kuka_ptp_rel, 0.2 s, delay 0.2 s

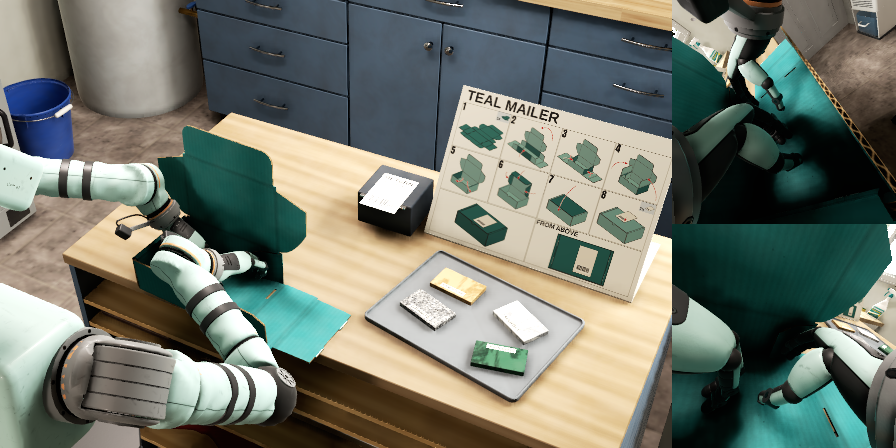R joints 47 21 -46 104 39 -122 144, 535 -61 26, 35 23 -91, 75 -65 13, 60, tips 13 3 104, 18 75 105, 3 75 105. L joints 77 41 -74 84 110 -58 -11, 516 32 16, -1 5 -100, -20 98 5, 24, tips 13 -21 105, 18 -57 105, 3 -58 105. Torso joints 257. Base. Camera -513 -867 1178, 68 39 -62, 48 -88 -2

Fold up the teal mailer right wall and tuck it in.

R: PTP_REL {A1 -1.14, A2 1.54, A3 0.80, A4 2.43, A5 1.05, A6 0.69, A7 -0.91}
R: GRIP(54.2)
R: SET_thumb({thumb_x -0.1, thumb_y 4.6, thumb_z 0.0})
R: SET_index({index_x -0.5, index_y -6.4, index_z 0.2})
R: SET_middle({middle_x -0.4, middle_y -4.6, middle_z -0.8})
L: PTP_REL {A1 0.04, A2 -0.02, A3 -0.03, A4 0.04, A5 -0.05, A6 0.01, A7 0.09}
L: GRIP(30.3)
